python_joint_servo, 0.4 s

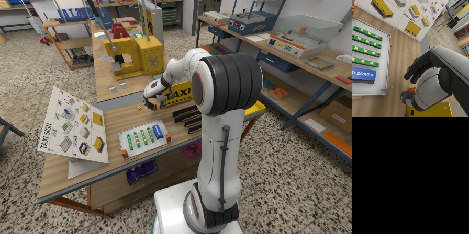R joints 4 15 105 28 57 -117, 628 73 131, 14 -9 -99, 36 93 -4, 34, tips 21 39 176, 34 94 178, 9 94 178, -14 57 94, -30 56 85. Torso joints 507. Base. Head -17 48. Camera 17 134 712, 63 -19 -75, -29 -96 0
arm.servo_j([0.069, 0.260, 1.837, 0.480, 0.990, -2.048])
arm.gripper.move(0.034)
arm.move_thumb(0.021, 0.039, 0.176)
arm.move_index(0.034, 0.094, 0.178)
arm.move_middle(0.009, 0.094, 0.178)
arm.move_ring(-0.014, 0.057, 0.094)
arm.move_little(-0.030, 0.056, 0.085)
torso.move(0.507)
base.move(0.000, 0.000, 0.000)
head.move(-0.294, 0.846)

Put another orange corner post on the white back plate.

arm.servo_j([-0.011, 0.331, 1.797, 0.578, 0.618, -1.759])
arm.move_ring(-0.014, 0.057, 0.093)
arm.move_little(-0.031, 0.056, 0.084)
